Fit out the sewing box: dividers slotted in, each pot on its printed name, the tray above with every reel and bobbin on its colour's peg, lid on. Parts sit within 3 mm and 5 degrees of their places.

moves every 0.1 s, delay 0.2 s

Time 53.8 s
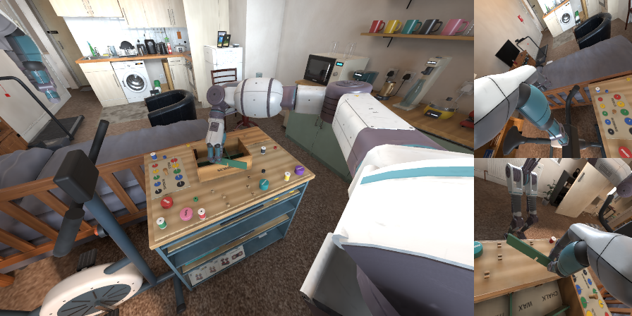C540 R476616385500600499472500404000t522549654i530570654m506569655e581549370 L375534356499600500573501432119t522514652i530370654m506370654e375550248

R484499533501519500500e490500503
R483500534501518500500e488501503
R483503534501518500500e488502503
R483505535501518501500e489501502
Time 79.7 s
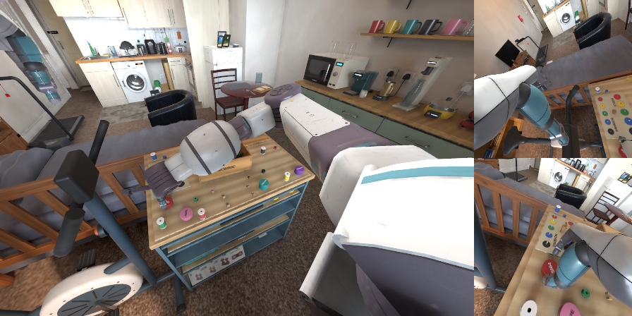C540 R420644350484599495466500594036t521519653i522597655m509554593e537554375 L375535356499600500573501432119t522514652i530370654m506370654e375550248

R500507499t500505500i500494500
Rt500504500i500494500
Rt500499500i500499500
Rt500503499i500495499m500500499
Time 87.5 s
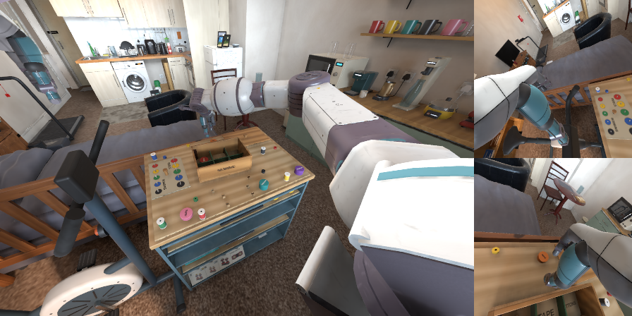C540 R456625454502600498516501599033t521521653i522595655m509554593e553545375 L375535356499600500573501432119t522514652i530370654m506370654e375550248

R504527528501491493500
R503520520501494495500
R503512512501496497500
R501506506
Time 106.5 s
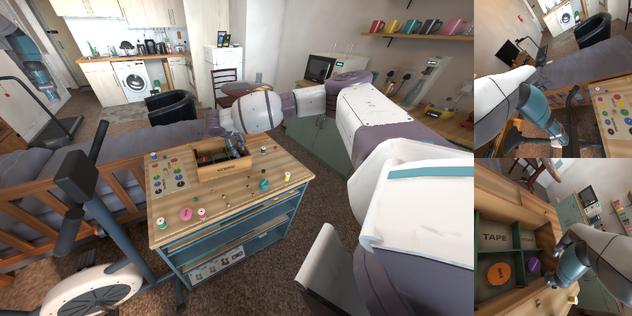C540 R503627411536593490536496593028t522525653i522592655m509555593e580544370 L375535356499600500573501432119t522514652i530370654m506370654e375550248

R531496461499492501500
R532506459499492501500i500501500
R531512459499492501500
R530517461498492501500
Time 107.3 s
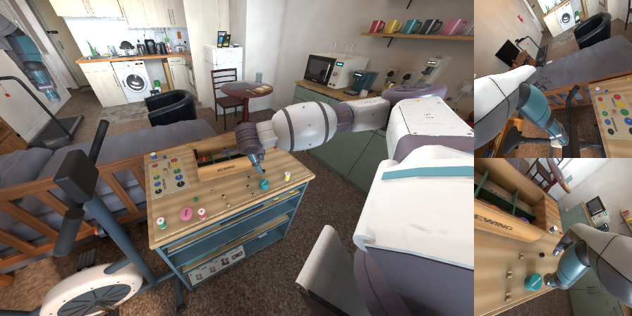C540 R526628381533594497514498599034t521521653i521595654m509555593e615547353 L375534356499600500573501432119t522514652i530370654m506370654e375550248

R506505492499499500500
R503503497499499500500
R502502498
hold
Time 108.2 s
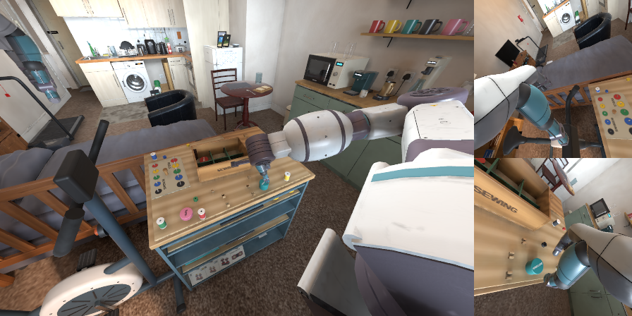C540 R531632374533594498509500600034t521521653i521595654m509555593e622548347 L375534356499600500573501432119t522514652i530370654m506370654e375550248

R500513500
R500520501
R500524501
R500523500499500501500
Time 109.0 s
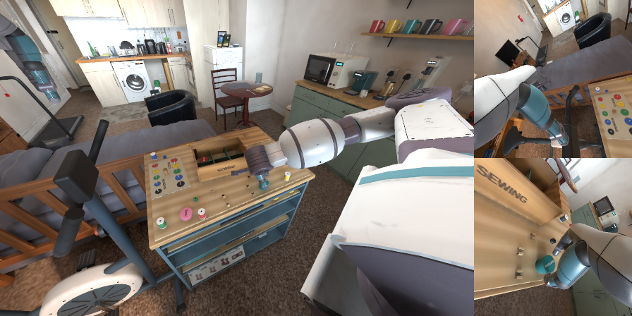C540 R531645374532595496509501600033t521522653i521594654m509555593e619549350 L375534356499600500573501432119t522514652i530370654m506370654e375550248

R500502500t500504500i500496500
Ri501496500
Rt500504500i501496500
Rt500501500i500499500
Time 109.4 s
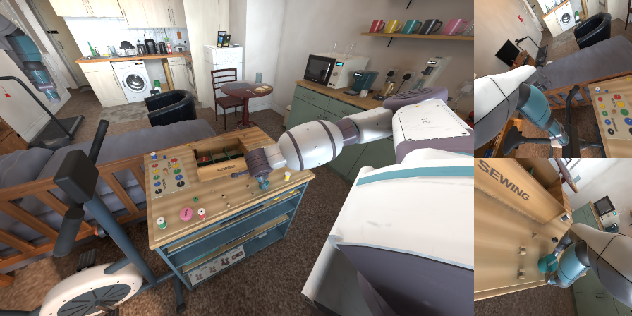C540 R531647374532595497509501600025t521527653i522589654m509555593e618549350 L375534356499600500573501432119t522514652i530370654m506370654e375550248

Rt500505499i500495499m500500498
R500498500t501509498i501491498m500499496
R500490500t501511498i501489498
R499479501t501511498m500500496
R497467504m500500496
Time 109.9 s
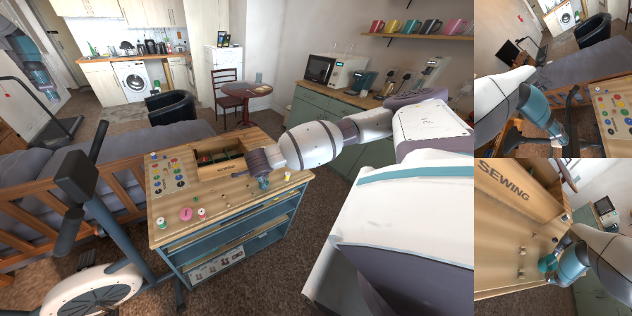C540 R531646374532595497509501600023t522528653i522588654m509555591e618549350 L375534356499600500573501432119t522514652i530370654m506370654e375550248

R495460508500499499500i502489498m500500496
R492463513500493499500m500500496
R489473517501487499500
R486480521501483499500m500500496
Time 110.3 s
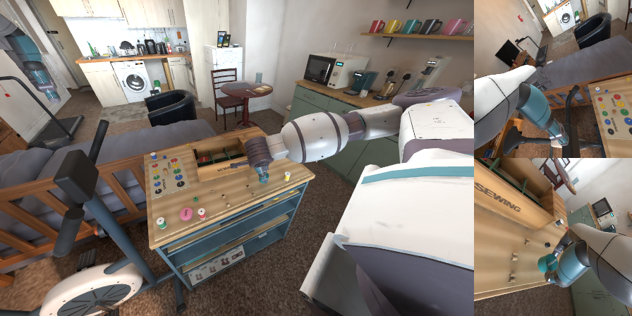C540 R530634376532595497508500600022t522528653i522588654m509554586e621548348 L375534356499600500573501432119t522514652i530370654m506370654e375550248

R484483524501482500500
R483484526501481500500m500500497
R482485528501481500500m500501498
R482487528501482500500
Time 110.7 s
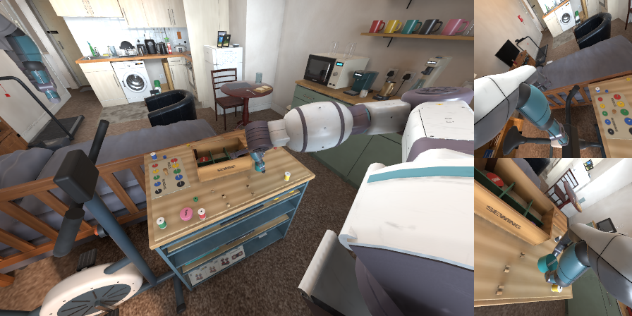C540 R524624385533594505486500599022t522528653i523588654m509554581e623547346 L375534356499600500573501432119t522514652i530370654m506370654e375550248

R482489529501482501500
R482492529501481501500
R482494529501481501500
R481496528501481501500
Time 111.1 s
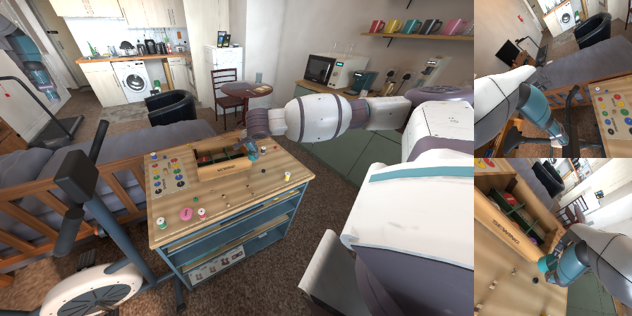C540 R516618398531594515459499591023t522528653i523588654m509555579e623546346 L375534356499600500573501432119t522514652i530370654m506370654e375550248

R481498529501481501500
R481501530501481501500
R482503530501481501500
R482505530501482501500
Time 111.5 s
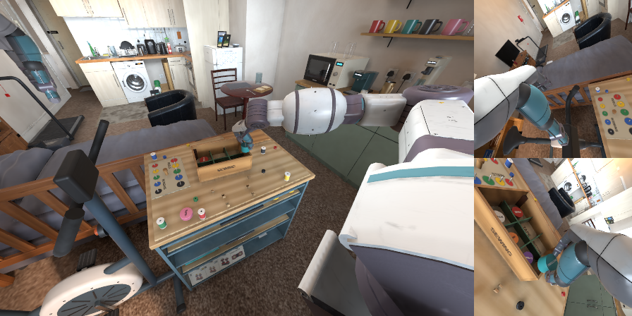C540 R508616410526594524436499576023t522528653i523588654m509555579e621546348 L375534356499600500573501432119t522514652i530370654m506370654e375550248

R481506530501482501500e488498510
R481507530501481502500e487496511
R482507529501482502500e486496511
R488507522501487501500e488498510
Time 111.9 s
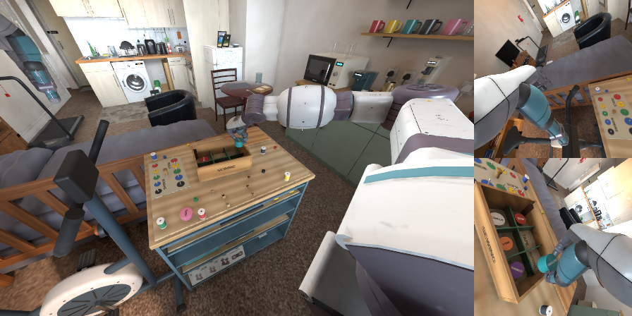C540 R499618424519593530417498556023t522528653i523588654m509555579e616546352 L375535356499600500573501432119t522514652i530370654m506370654e375550248

R492504514501491501500
R496501508
R498500504500498501500
hold
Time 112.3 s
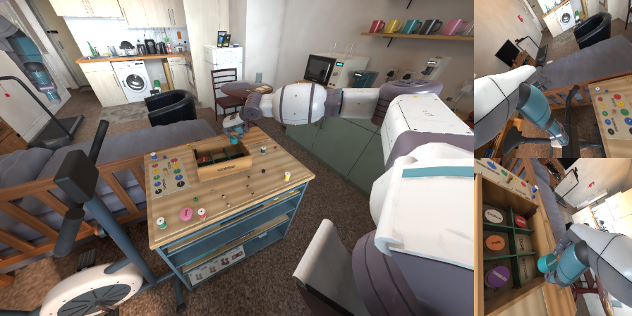C540 R493620433511593535408497538023t522528653i523588654m509555579e612545355 L375535356499600500573501432119t522514652i530370654m506370654e375550248

hold
hold
hold
hold
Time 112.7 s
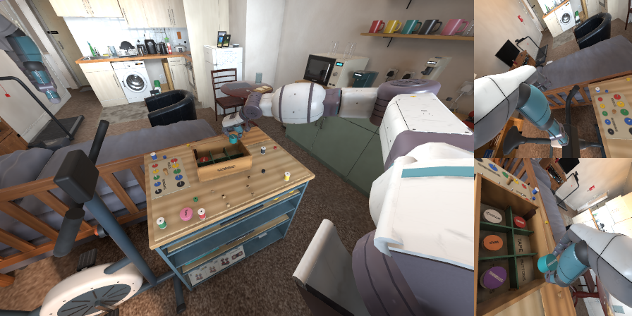C540 R492620434510593535407496536023t522528653i523588654m509555579e611545356 L375535356499600500573501432119t522514652i530370654m506370654e375550248

hold
R500507500
R500516500500499499500
R500523501
R501527501
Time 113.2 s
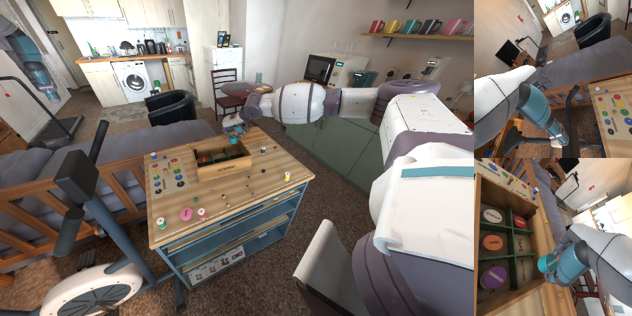C540 R492621435510593535407496536023t522528653i523588654m509555579e610545356 L375535356499600500573501432119t522514652i530370654m506370654e375550248

R501530500
R500529500
R500525500
R500522500t502511498i500490498m500501499
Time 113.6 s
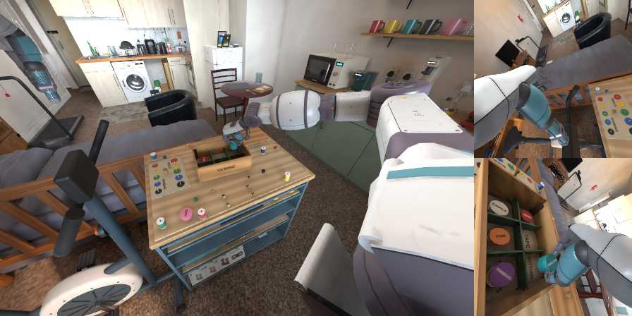C540 R493633435510593535407497536023t522528653i523588654m509555579e608546357 L375535356499600500573501432119t522514652i530370654m506370654e375550248

R500517500
R500512500
R501508500
R500507499e497498502
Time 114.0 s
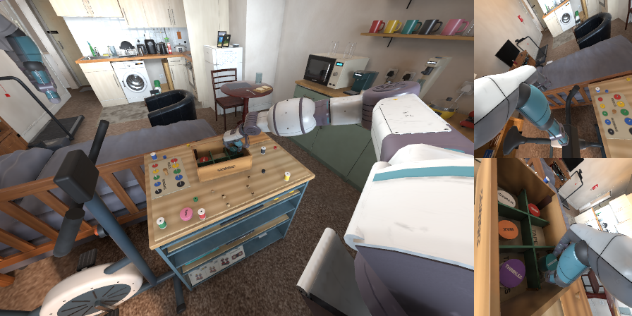C540 R493642435510593535407497536023t522528653i522588654m509556579e606548359 L375535356499600500573501432119t522514652i530370654m506370654e375550248

hold
hold
R501501500
hold
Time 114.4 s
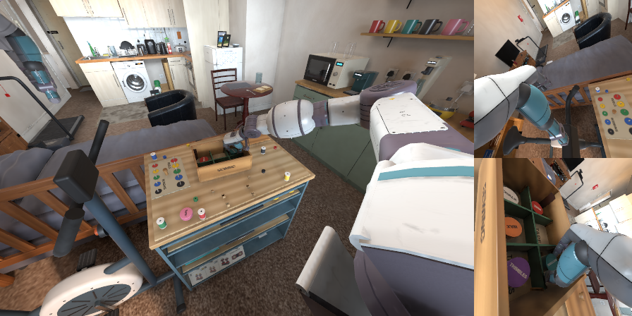C540 R492645435510593535407497536023t523528653i522588654m509556578e605548359 L375535356499600500573501432119t522514652i530370654m506370654e375550248

hold
R500500500
hold
hold
R500500501
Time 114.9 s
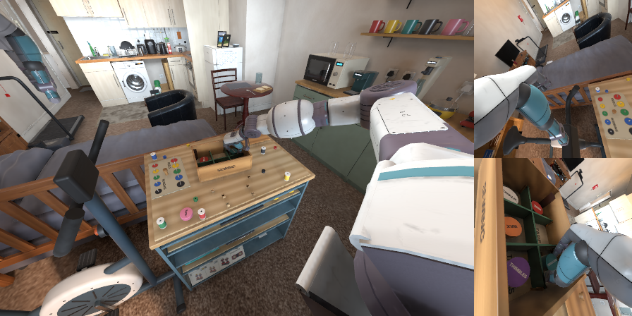C540 R493645435510593535407497536023t523528653i522588654m509556578e605548359 L375535356499600500573501432119t522514652i530370654m506370654e375550248

hold
Rt500508499i501492499
Rt500503500i500497500
Rt500499500i500501500
hold
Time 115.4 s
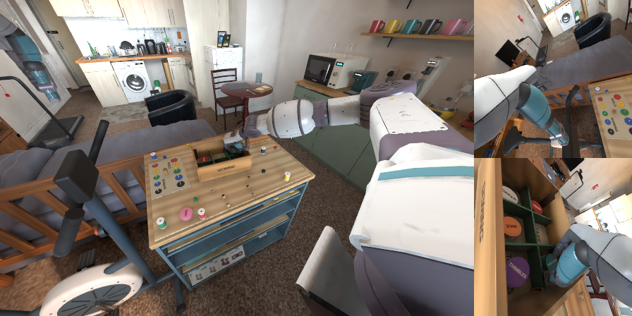C540 R493645435510593535407497536024t522528653i522588654m509556578e604548359 L375535356499600500573501432119t522514652i530370654m506370654e375550248

hold
hold
Ri500499500
Rt500499500i500501500
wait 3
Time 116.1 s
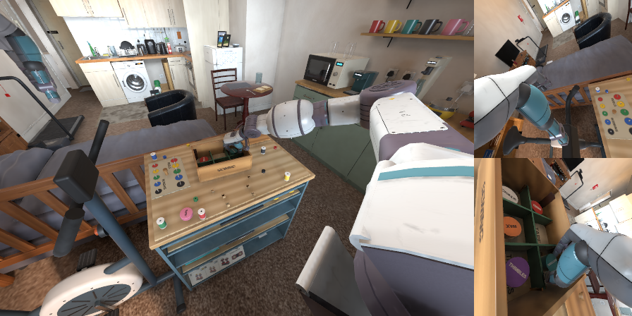C540 R493645435510593535407497536026t522527653i522590654m509556578e604548359 L375535356499600500573501432119t522514652i530370654m506370654e375550248

hold
R501491500
R500480499
R498466497
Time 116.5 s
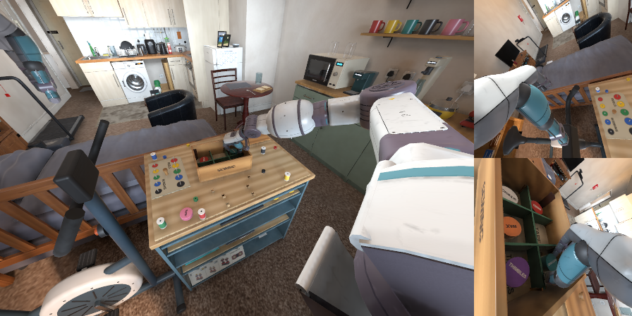C540 R493645435510593535407497536027t522526653i522591654m509556578e604548359 L375535356499600500573501432119t522514652i530370654m506370654e375550248

R496457492t500499500m500499506
R491460480498496500500m500498509
R484469468497492500500t499498500i499502500m500498509
R480481460497491500500t499494500i499505500m500500507
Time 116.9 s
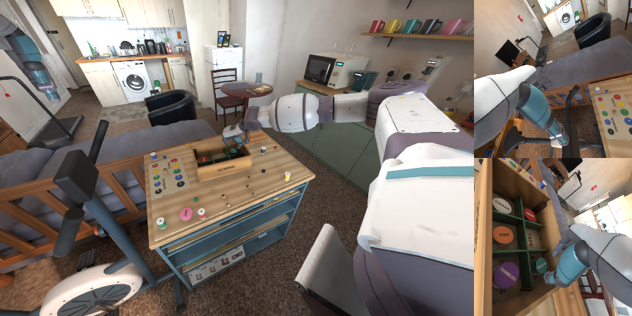C540 R492632433510593535407497536027t522526653i522591654m509556580e608546357 L375534356499600500573501432119t522514652i530370654m506370654e375550248

R478490456496491500500t499493500i499507500m500500506
R477494455496491500500
R477495455496490500500t500497500i500503500e496496503
R477497454496490500500e495495504
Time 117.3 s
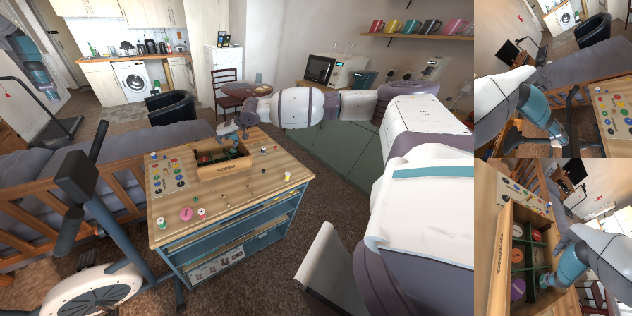C540 R484623417506594532403498524033t521521653i521595654m509554590e611545356 L375535356499600500573501432119t522514652i530370654m506370654e375550248

R477499454496490501500e492497505
R477503454495491500500
R477503455495491500500
R477506455496490500500
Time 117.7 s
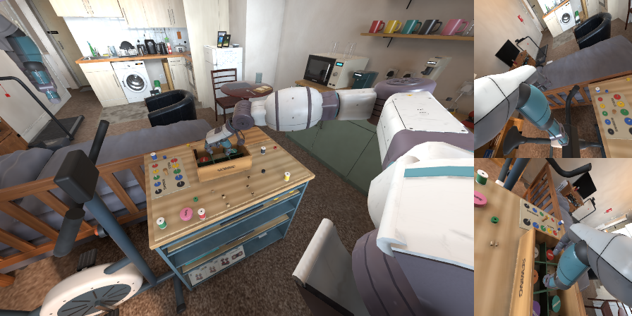C540 R474621397501596528400498510037t521518653i521598654m509554593e609544357 L375535356499600500573501432119t522514652i530370654m506370654e375550249

R477509455496490500500
R477512455496490499500e478498512
R478515456496490499500e477499512
R478516457496490499500e474501512
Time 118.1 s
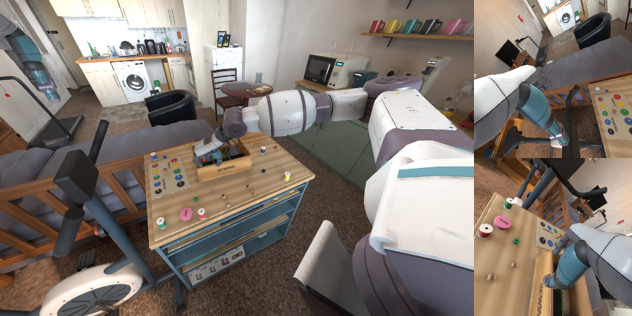C540 R464624378498597523400499496037t521518653i521598654m509554593e602544361 L375534356499600500573501432119t522514652i530370654m506370654e375550248

R479518457496491499500e471500513
R478518457496491499500e469502513
R479519458496491499500e468505512
R480515461497491500500e469504510
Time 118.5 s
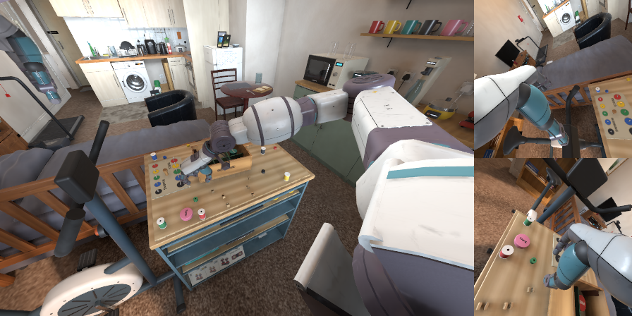C540 R455631359497598518402500482038t521518653i521598654m509554593e591544366 L375534356499600501573501432119t522514652i530370654m506370654e375550248

R484516465497492499500e471505509
R488510476497494499500
R493505487
R497503494
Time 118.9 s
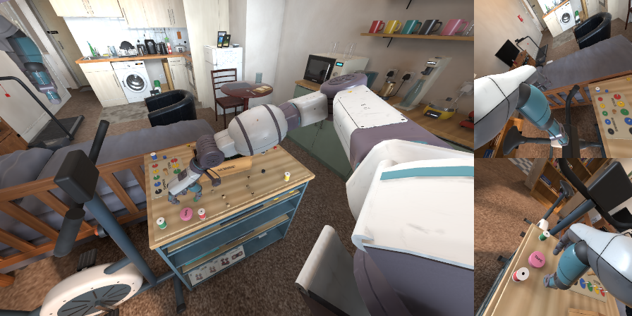C540 R447638341497599513405501469038t521518653i521598654m509554593e577546371 L375535356499600500573501432119t522514652i530370654m506370654e375550248

R499502496500499501500
hold
hold
hold
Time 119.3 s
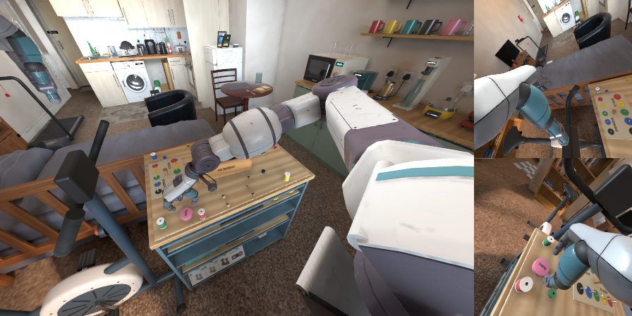C540 R445640337497599511406501466038t521518653i521598654m509554593e573547372 L375535356499600500573501432119t522514652i530370654m506370654e375550248

hold
hold
R499507500
R499514500499500499500
R499519500
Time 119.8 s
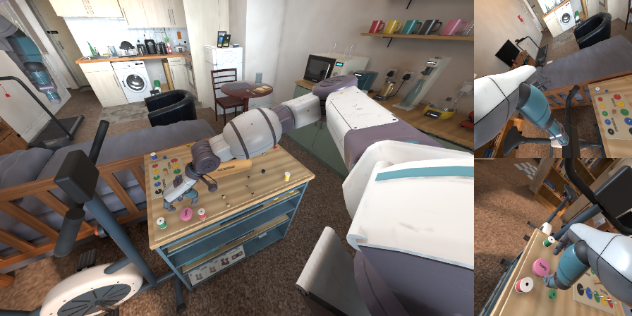C540 R445640337496599511406500466038t521518653i521598654m509554593e574547372 L375535356499600500573501432119t522514652i530370654m506370654e375550248

R500519501500500500500t500503500i500498500
R501517501t500506500i500495500
R500512500
R500507499t500504500i500495500
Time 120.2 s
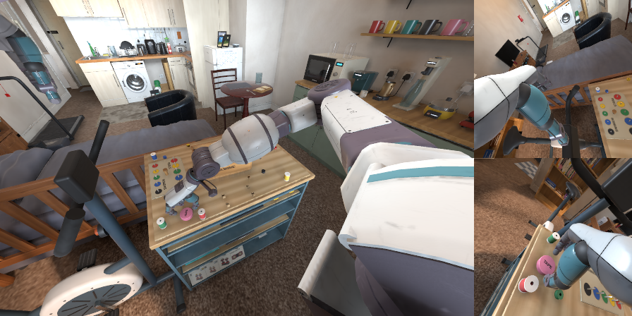C540 R444648337497599511406501466036t521519653i521597654m509554593e572550372 L375535356499600500573501432119t522514652i530370654m506370654e375550248

Rt500503500i500495500e499497501
Rt500503500
Rt500499500i500499500
Rt501503499i501496499m500500499
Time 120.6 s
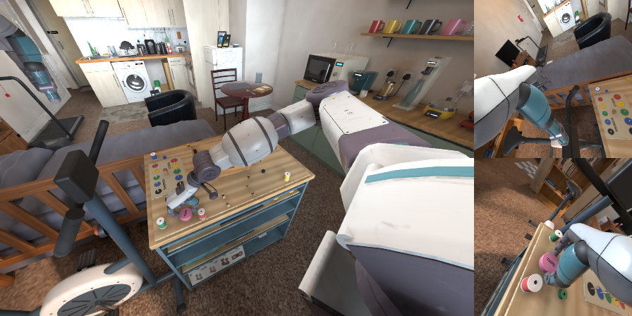C540 R444650337497599511406501466028t521524653i522592655m509554593e571551373 L375535356499600500573501432119t522514652i530370654m506370654e375550248

Rt501508499i501492499m500500496
R500499500t501512498i501489498
R500491500m500500496
R500481502t501512498i502489498m500500496
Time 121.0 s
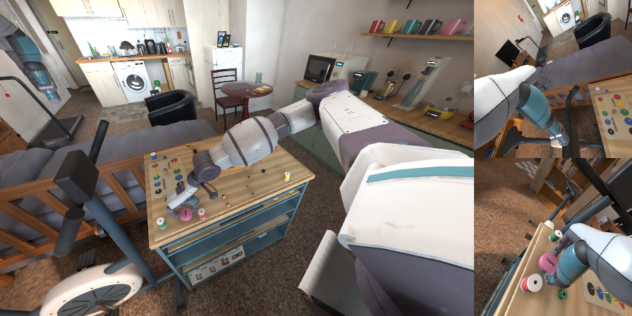C540 R444650337497599511406501466027t521525653i522590654m509554590e570551373 L375535356499600500573501432119t522514652i530370654m506370654e375550248

R502469509500498500500m500500496
R506461519500495500500m500500496
R510464531501492500500i501489498m500500496
R512473541501489500500
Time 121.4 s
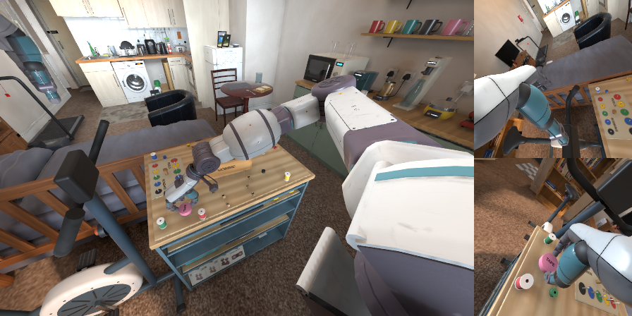C540 R445640340496599511407500464026t522526653i522590654m509554585e573548372 L375535356499600500573501432119t522514652i530370654m506370654e375550248

R513478546500488500500m500500496
R514479548500488499500e512494496
R514481548501488499500
R513482548501487500500m500502498
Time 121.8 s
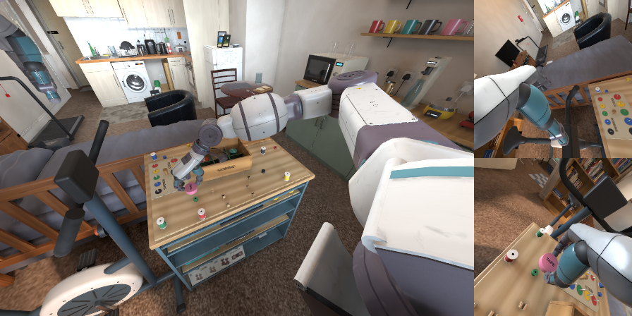C540 R450628357494599511414500450026t522526653i522589654m509554581e582543369 L375535356499600500573501432119t522514652i530370654m506370654e375550248

R514486549501487500500
R515489550501488500500e497500501
R515493551501488499500e491499503
R515496551501487499500e488500504
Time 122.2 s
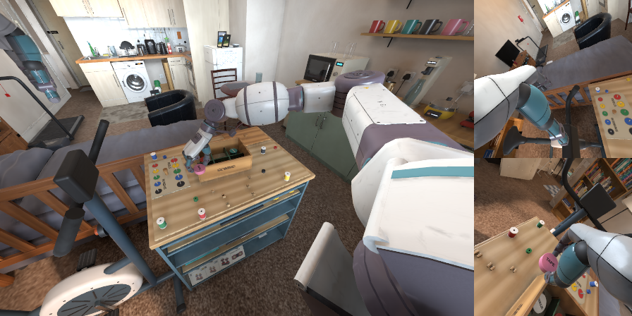C540 R456621377491599511425500434027t522526653i522589654m509556578e585543369 L375534356499600501573501432119t522514652i530370654m506370654e375550249

R515500551501487500500e485502505
R515503552502488500500e481502506
R515505552502488499500
R515506550501488499500
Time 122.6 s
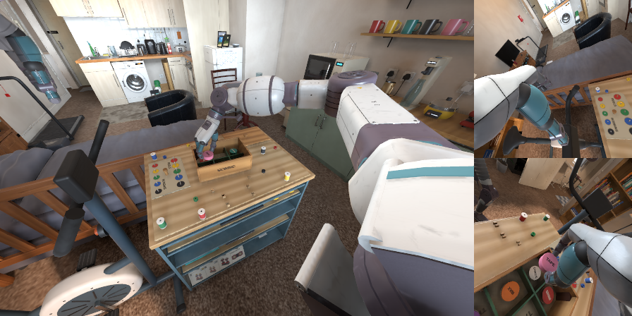C540 R462620399488599510439500421027t522526653i522589654m509556578e581543370 L375535356499600500573501432119t522514652i530370654m506370654e375550248

R514508546501489499500
R512507542502490500500e472504507
R508505529502493500500
R505503517501496499500
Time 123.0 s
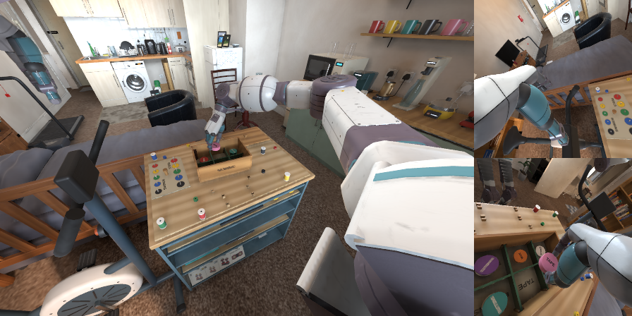C540 R468622419485599508453500412027t522526653i522589654m509556578e571546373 L375535356499600500573501432119t522514652i530370654m506370654e375550248

R503501508
R501501504
R501501502
hold
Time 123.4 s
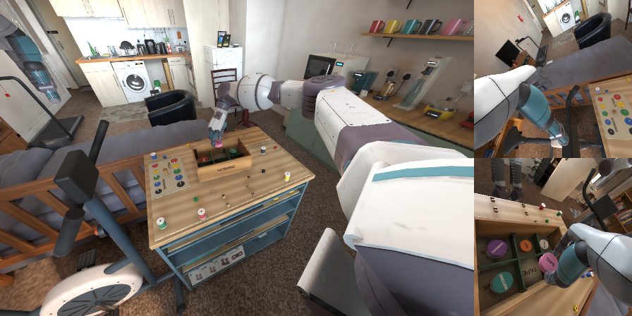C540 R470623426485598508458501409027t522526653i522589654m509556578e564547374 L375535356499600500573501432119t522514652i530370654m506370654e375550248

hold
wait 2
R500507500
R500515500
R500523501501499500500
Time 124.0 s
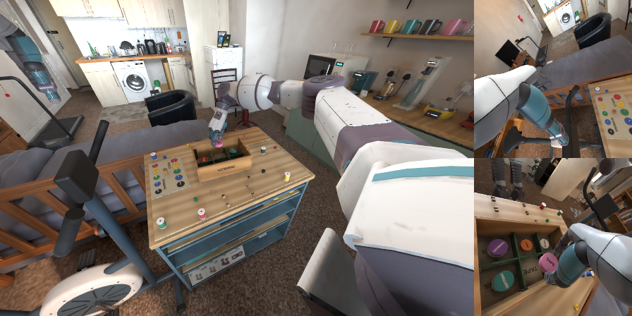C540 R470623427485598509458502409027t522526653i522589654m509556578e564547374 L375535356499600500573501432119t522514652i530370654m506370654e375550248

R499527501e494508501
R500530500e493509501
R500528500e493509501
R500526500
